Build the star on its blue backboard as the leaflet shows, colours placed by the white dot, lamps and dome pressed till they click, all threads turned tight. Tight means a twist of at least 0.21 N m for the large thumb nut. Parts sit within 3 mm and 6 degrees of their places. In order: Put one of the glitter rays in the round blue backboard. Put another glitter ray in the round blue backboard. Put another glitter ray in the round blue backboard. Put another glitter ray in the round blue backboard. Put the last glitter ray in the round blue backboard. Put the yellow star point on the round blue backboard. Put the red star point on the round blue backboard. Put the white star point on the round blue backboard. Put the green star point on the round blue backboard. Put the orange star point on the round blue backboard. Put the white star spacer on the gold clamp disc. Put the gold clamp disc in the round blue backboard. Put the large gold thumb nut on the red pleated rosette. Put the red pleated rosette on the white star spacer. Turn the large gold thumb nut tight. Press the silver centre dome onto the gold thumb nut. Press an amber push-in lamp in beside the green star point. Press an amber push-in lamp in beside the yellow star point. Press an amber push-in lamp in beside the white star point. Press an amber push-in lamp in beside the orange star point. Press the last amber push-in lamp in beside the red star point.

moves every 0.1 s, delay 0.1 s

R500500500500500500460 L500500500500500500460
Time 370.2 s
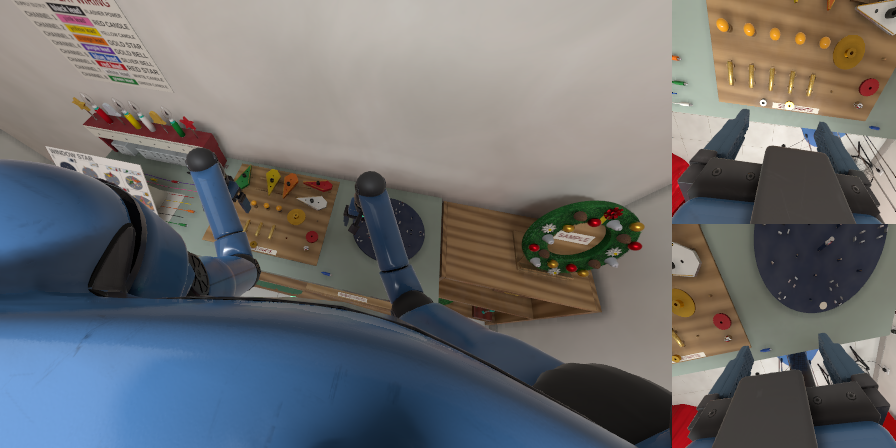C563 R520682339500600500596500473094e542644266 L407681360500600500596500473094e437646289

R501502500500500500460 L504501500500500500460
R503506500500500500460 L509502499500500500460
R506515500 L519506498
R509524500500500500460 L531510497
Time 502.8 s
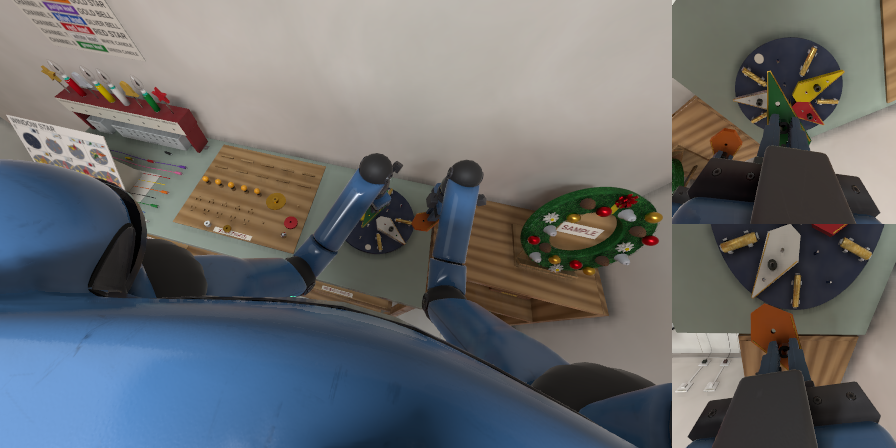C563 R578675346501600505504495600016e561643268 L528663348512598517448492585016e473644286

L499497500502499500500
L499509499498499503500
L498521499495499507500
L497532498492499509500
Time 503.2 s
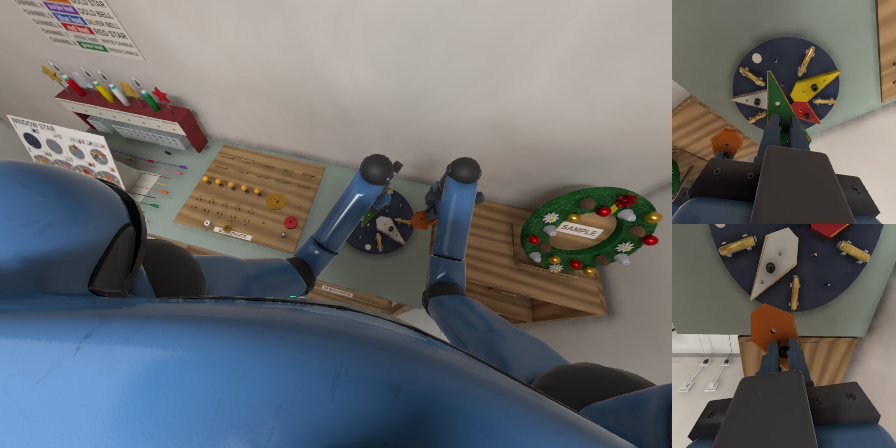C563 R577674347501600504504496600016e561642271 L527665348509598517447490584016e473644287

L497539498489499511500
L497539497487499512500
L497535496487499512500
L497531496488500511500
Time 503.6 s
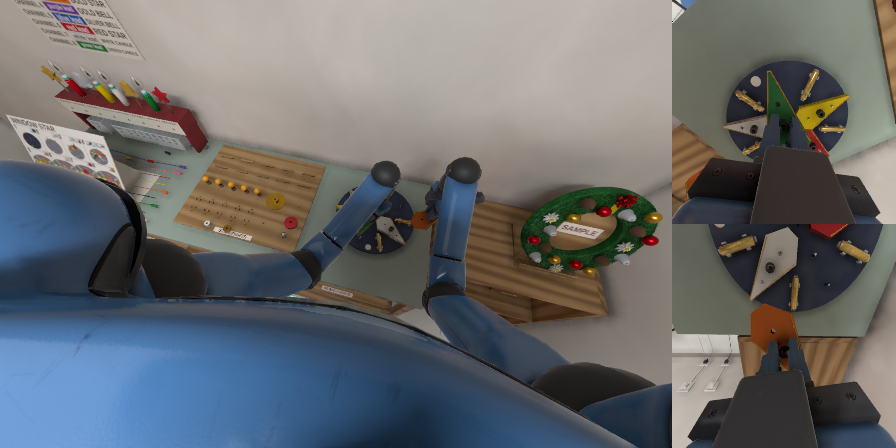C563 R577675347501600504504496600016e561642270 L526681347491600500447495584016e477642290

L497526497489500510500
L498521498493500507500
L499517499497500503500
L500515499
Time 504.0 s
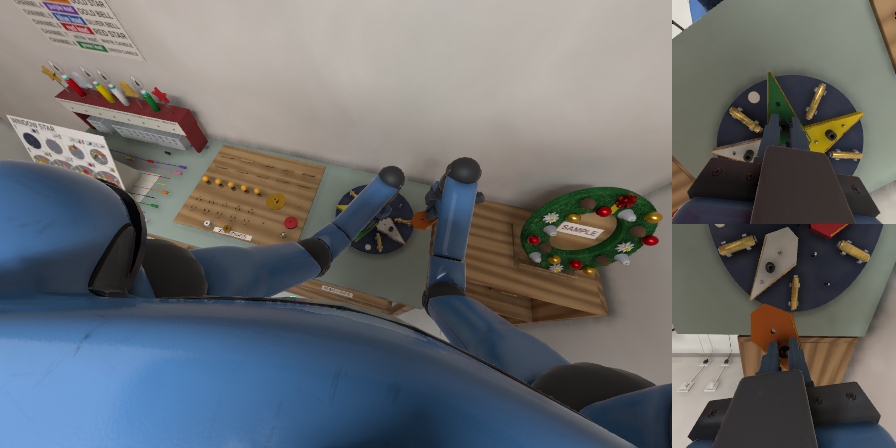C563 R577675347501600504504496600016e561642270 L525693346478597486447500585016e482637296

L500513500
L500508499
hold
L500500500
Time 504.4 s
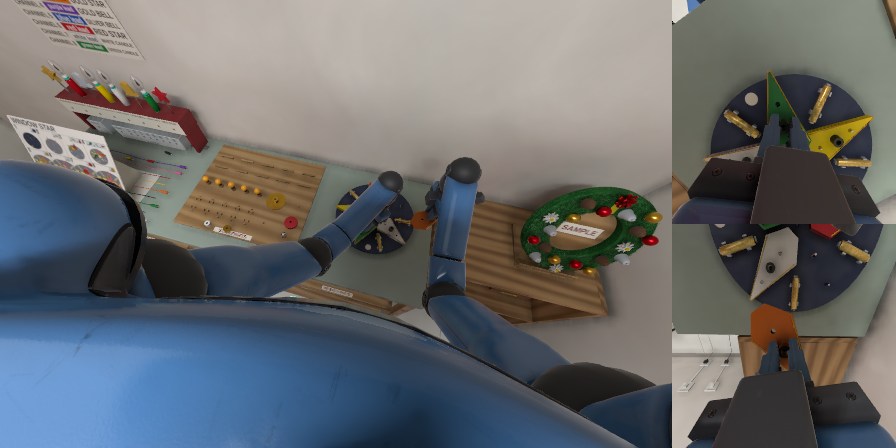C563 R577675347501600504504496600016e561642270 L525697346478597486447500585016e483637296

hold
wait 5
L500503499500499500500
L500507499
L500510500
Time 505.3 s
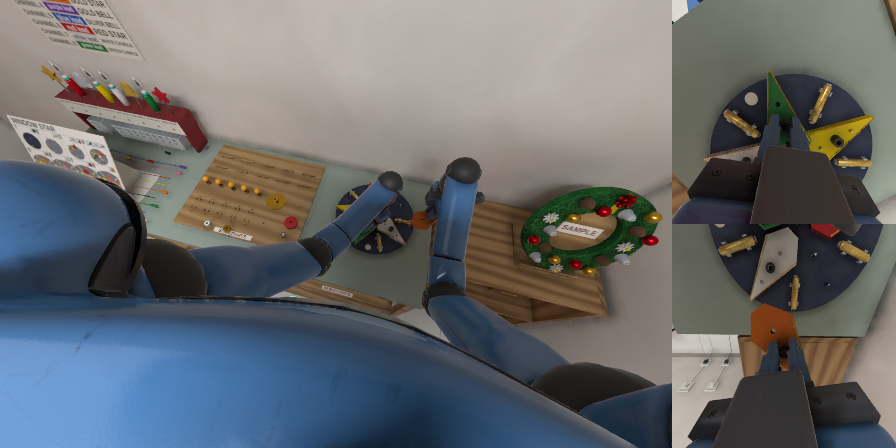C563 R577675347501600504504496600016e561642270 L525698346478597486446500584016e483637296

L500511500
L500511500
L500510500
L500506500
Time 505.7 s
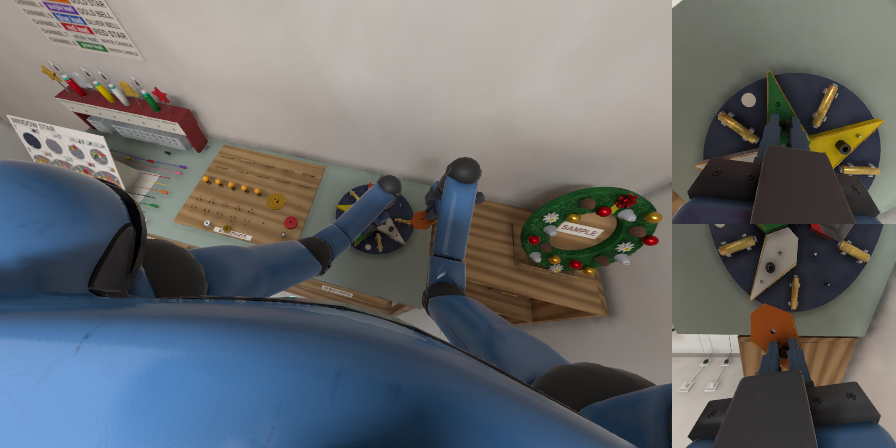C563 R577675347501600504504496600016e561642270 L525703346478597486446500584016e483636297

hold
hold
L499501499500500500511
hold
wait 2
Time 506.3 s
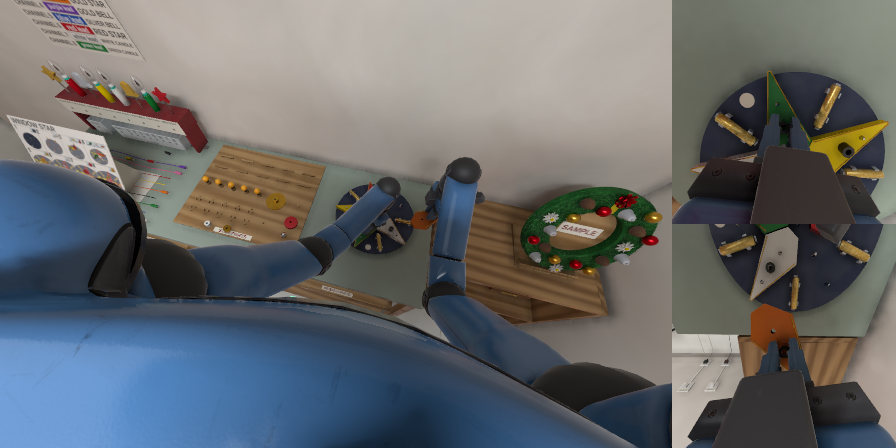C563 R577675347501600504504496600016e561642270 L525704346478597486446500584016e483636297

hold
L500499500
L500498500
L501493500
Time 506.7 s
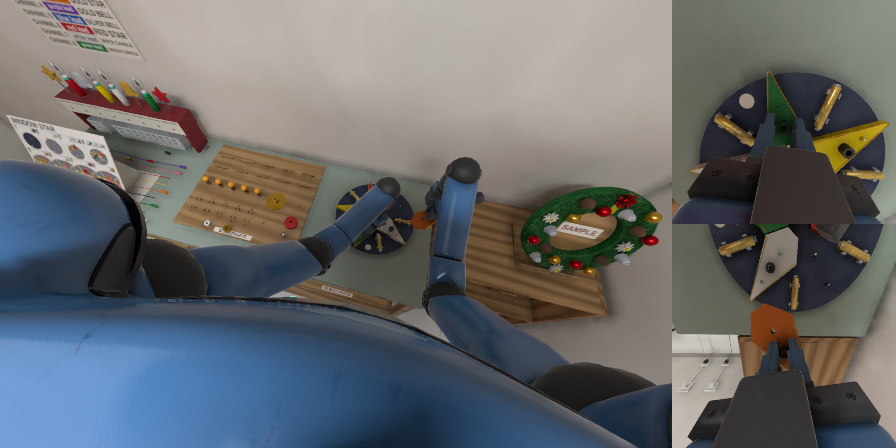C563 R577675347501600504504496600016e561642270 L525705346478597486446500584027e483636297

L500486500500500500511
L500475500
L500469500
R497500504500500501500 L500472500501500499500
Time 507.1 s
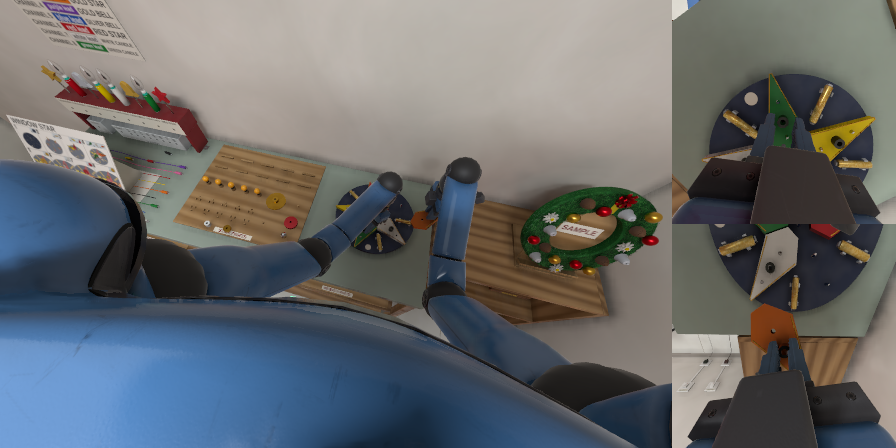C563 R577675347501600504504496600016e561642270 L525696346479597486446500584027e483637296

R492500510500500503500 L499479500503501497500
R485500518499500506500 L496482500506503493500
R479500526499500508500 L491482500508506490500
R473500533499500510500 L482485497507510490500
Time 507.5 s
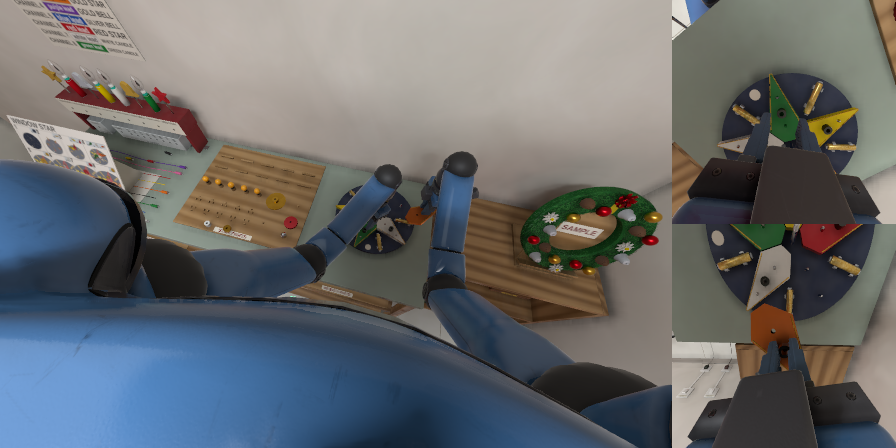C563 R573675353495600503504497600016e561640274 L524687346486599493449499586038e479640293

R470501537499499511500 L475490494505514491500
R471505535499499511500 L471497492502517493500
R475512531500500509500 L471501491500517496500
R483523521501500506500 L477502493499513497500
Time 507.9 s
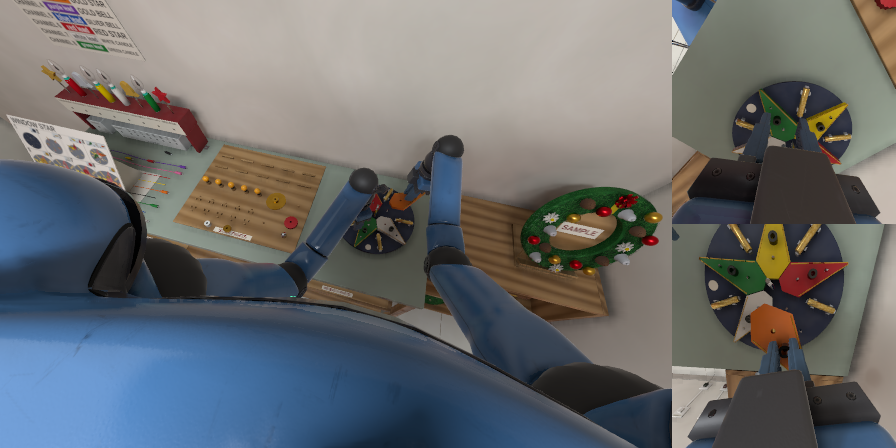C563 R561677368479598501503500600016e562631288 L513683343498600501469498595038e468646284

R492532510501500503500 L486502495499508498500
R498537503 L493501497500504500500
R500535501
R501527500 L500500500500500500500
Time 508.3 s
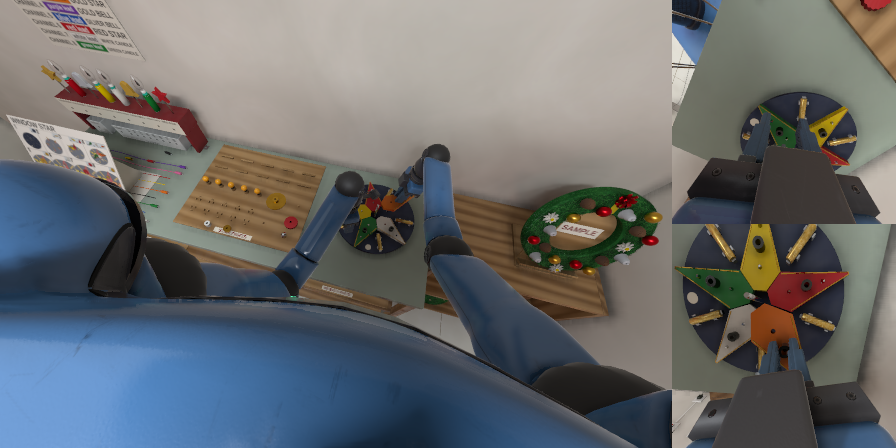C563 R557691373475597501503500600016e561627293 L507684342500600501479499598038e462648279

R501516499500500500500
R500507499
hold
hold
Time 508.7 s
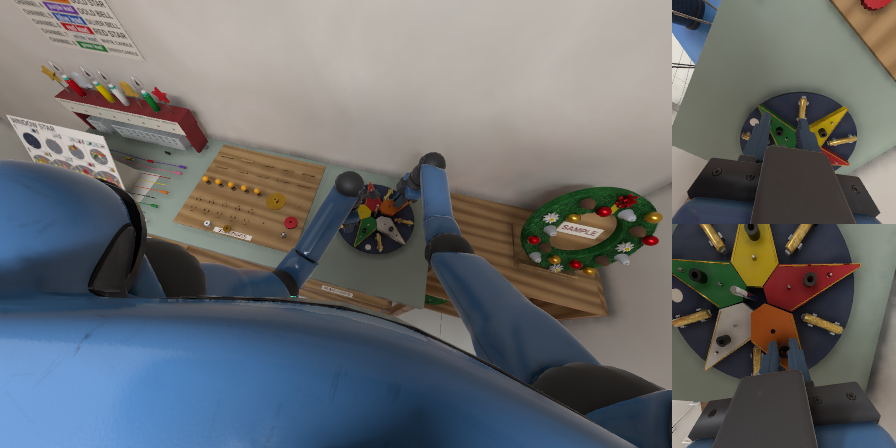C563 R557697372475597501503500600016e561626294 L507684342501600501479500598038e462648279

hold
hold
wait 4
R500504500 L500499500500511500500
R499508500 L500499500500525500500
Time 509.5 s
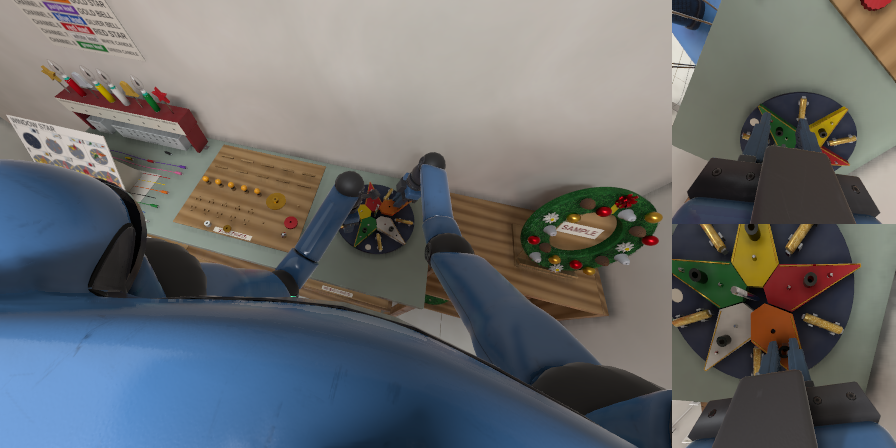C563 R557697372475597501503500600016e561626294 L507684342501600501479500598038e462648279

R499510501 L500500500500538500500
R499511501 L500500500500546500500
R500511500 L500500499500541500500
R500510499 L500500499500530500500
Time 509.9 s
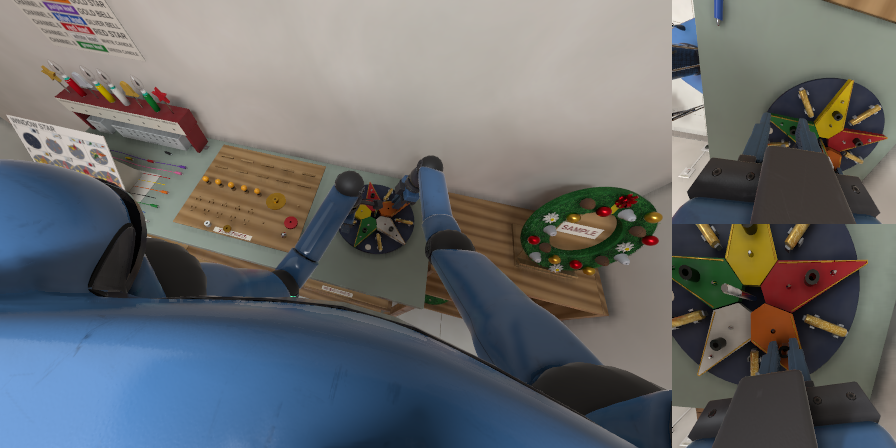C563 R557702373475597501503500600016e561624296 L507684342501600500532499595038e462648279

R500506499 L500500500500516500500
L500499500500505500500
hold
R500501500 L500500500
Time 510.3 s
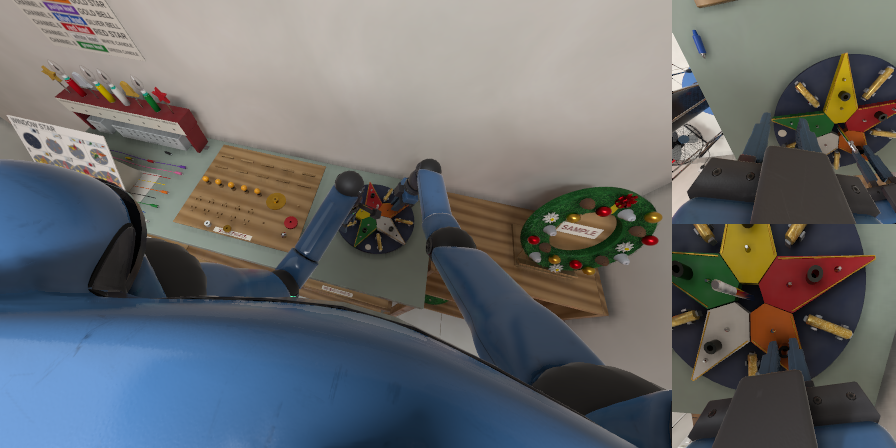C563 R557704373475597501503500600016e561623297 L507684342501600500557499582038e462648279

hold
R500501500501500500511 L499500500500501500500
L496500499500504500500
R500500500 L493500498501508500500
R500495500500500500500 L490499497501513500500
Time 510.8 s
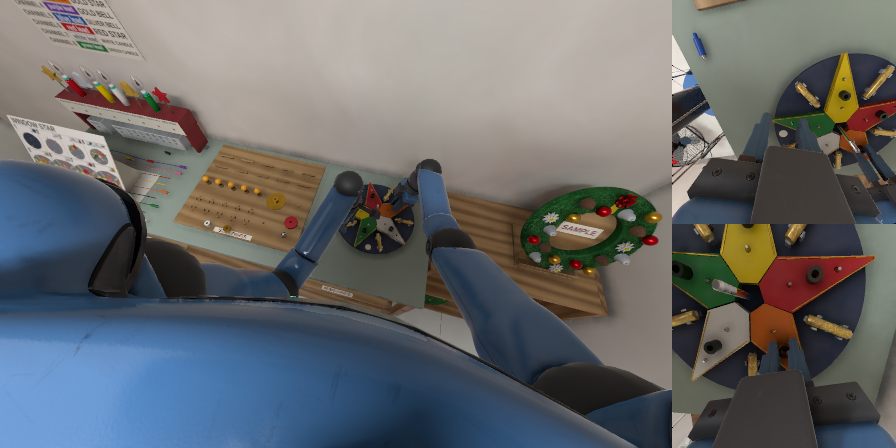C563 R557704373474597501503500600016e561623297 L506684342501600500560499580038e462649279

R500487500500500500526 L487499497501516500500
R500473500 L486500496501517500500
R499464498 L486500495501518500500
R496464495499502498500 L486499495501518500500
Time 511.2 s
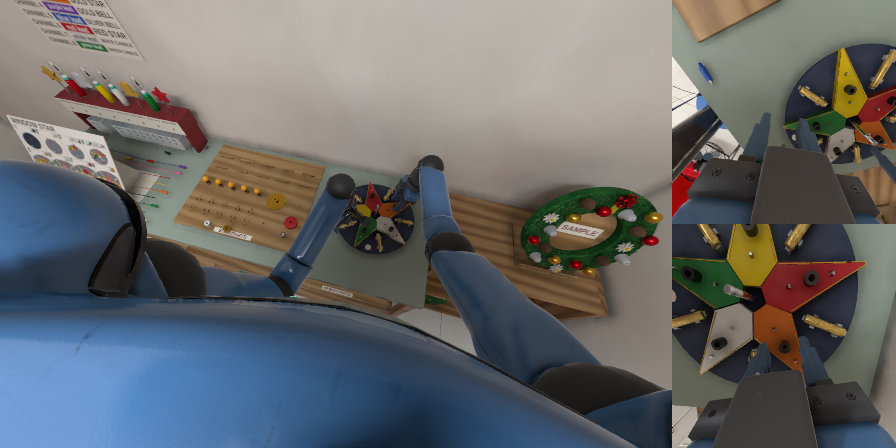C563 R557698372475597501504500600042e561626294 L501684340501600502576498565038e459650275

R491470489498505496500 L485499496501517500500
R483479482498508492500 L485500496501517500500
R476489475497511489500 L486500496501517501500
R474495472497512488500 L486500496501517501500
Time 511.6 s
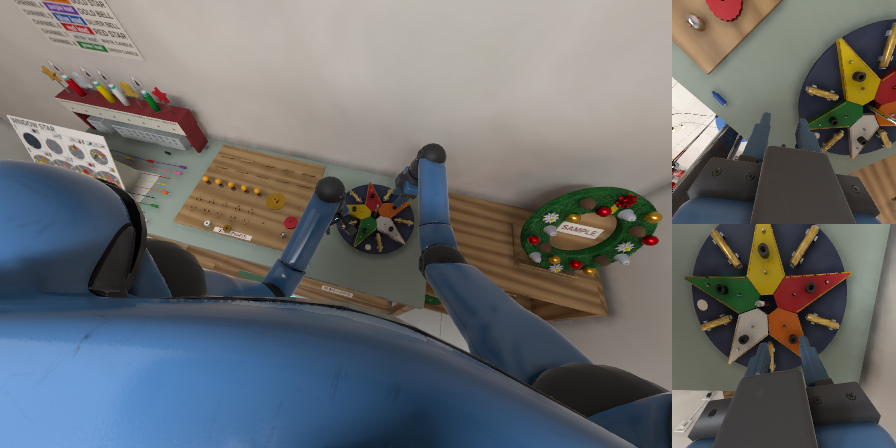C563 R551685367484599501513501599042e555634285 L494684338502600503592497539038e454651270

R476499474498511489500 L486499496501517501500
R482500480499509492500 L486499496501517501500
R489500488499507495500 L486500496501517501500
R495501495499513497500 L486500496500517501500
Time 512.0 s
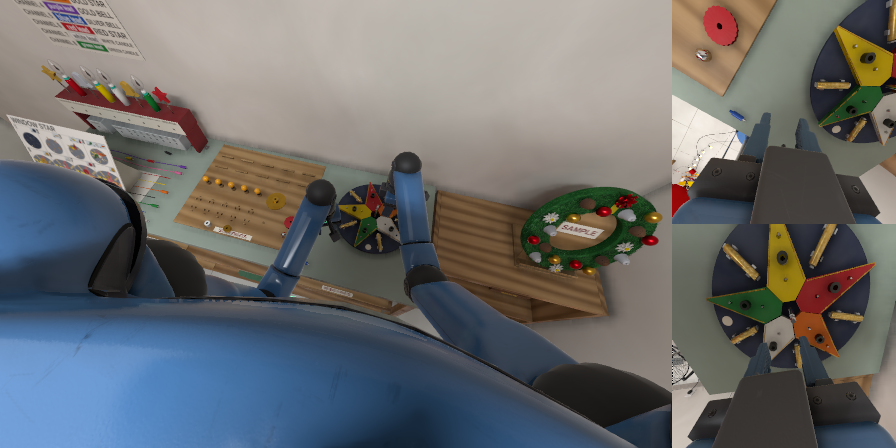C563 R543684358497600501527500596042e550638278 L489683337502600504599497516038e453651267

R499501498499523499500 L486500496500517501500
R500500500500535500500 L486500496501517501500
R500500500500545501500 L486500496501517501500
R500500499500549501500 L488500496500514501500
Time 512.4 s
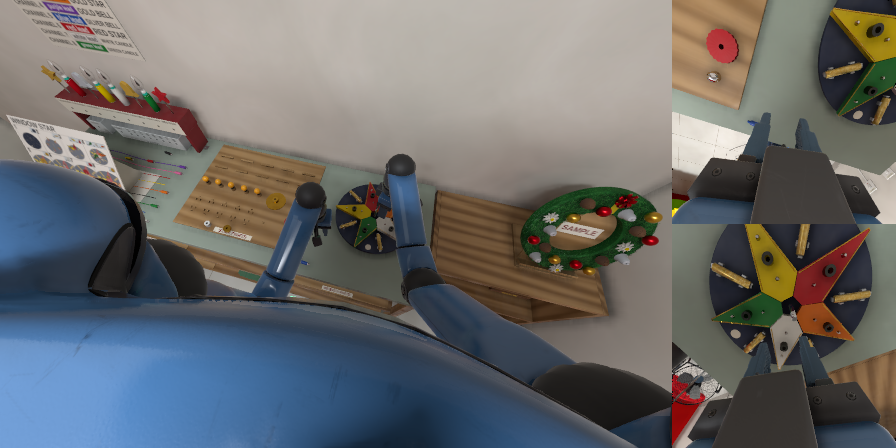C563 R542684356500600500559500581042e548639277 L482684335502600505599499490038e450651263

R500499500500551500500 L491500497500511501500
R500499500500551500500 L495500499500506501500
R500500500500549500500
R500500500500540500500
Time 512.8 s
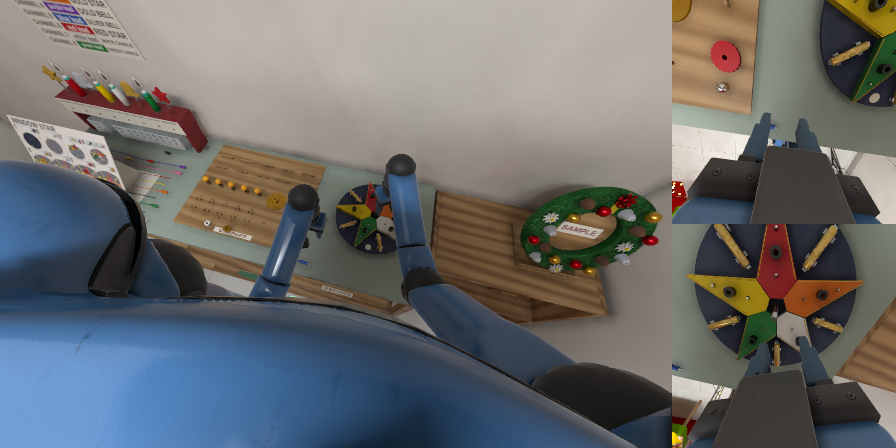C563 R542684356500600500598500518042e549639277 L478684334502600504596500473038e449651261

R500500500500528500500
R500500500500515500500
hold
hold
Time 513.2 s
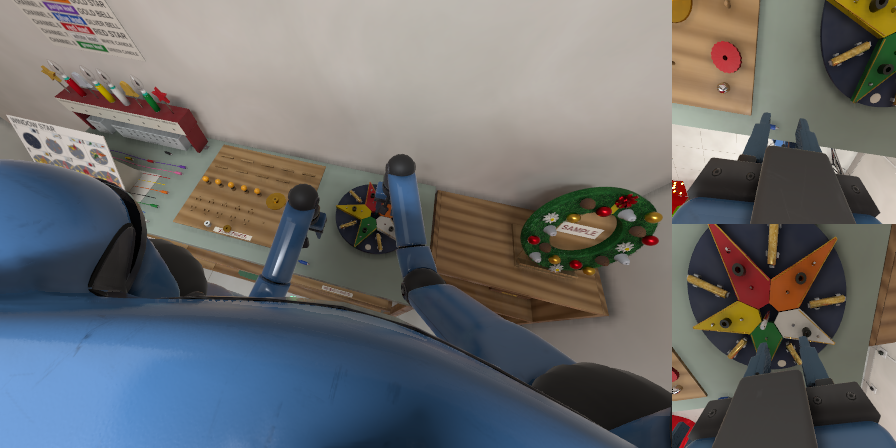C563 R542684356500600500596500473042e549639277 L478684334501600504596500473038e449651261

hold
B500503500
B499509500
B499516500
R497499500500500500500 B498522500
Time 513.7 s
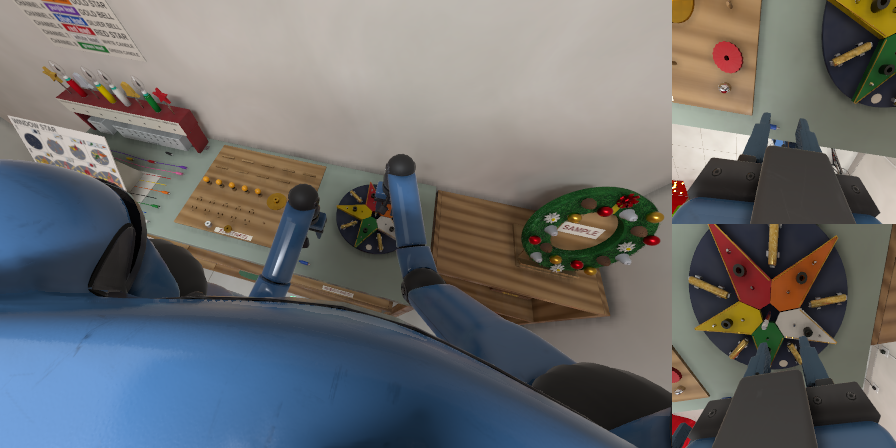C563 R541684356500600500596500473042e546639278 L478684334501600504596500473038e447651262

L497500500 B498528500
B498534501
B498538501
B497543500
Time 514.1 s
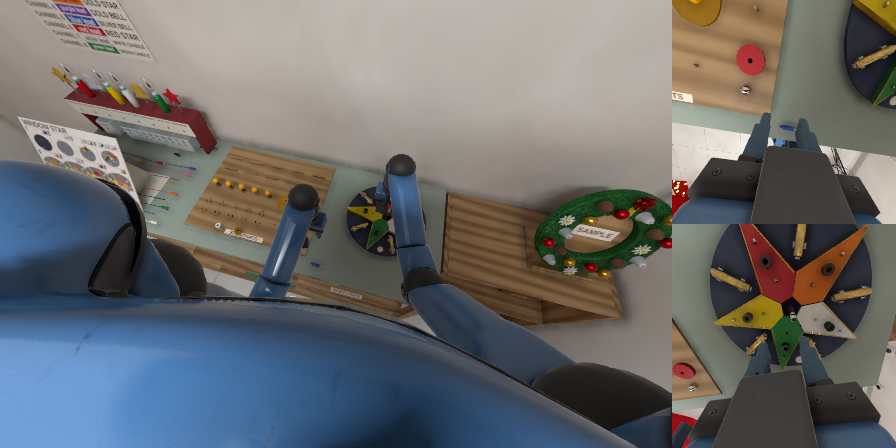C563 R541684356500600500596500473042e548639278 L478684334501600504596500473038e449651261

B496547500
B496550501
B496553501
B496555501
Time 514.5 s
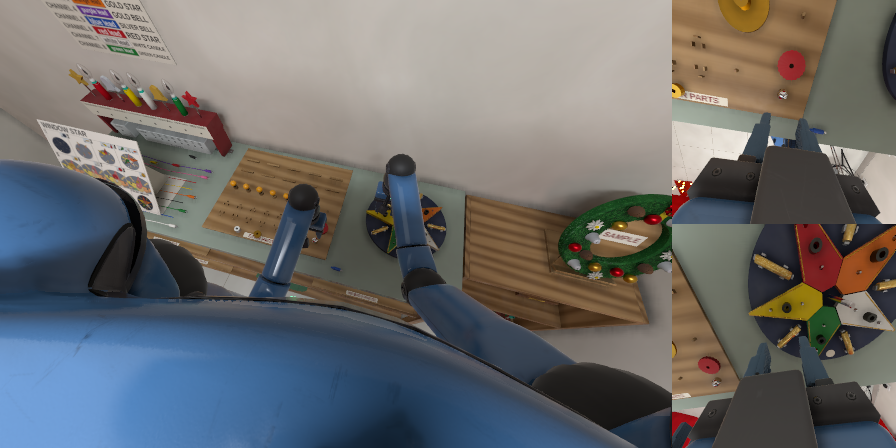C563 R541684356500600500596500473042e548639277 L478684334501600504596500473038e449651261

B496556501
B496557501
B496557500
B496555500
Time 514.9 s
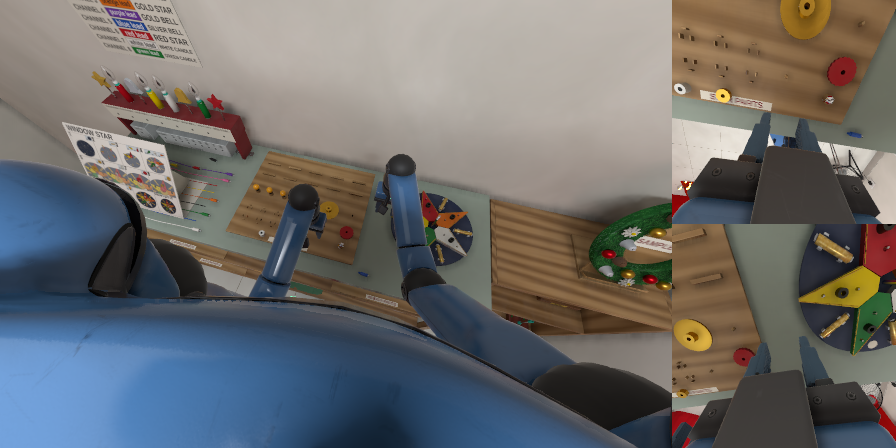C563 R541684356500600500596500473042e549639277 L478684334501600504596500473038e449651261

B496554501
B496552501
B497548500
B497544500
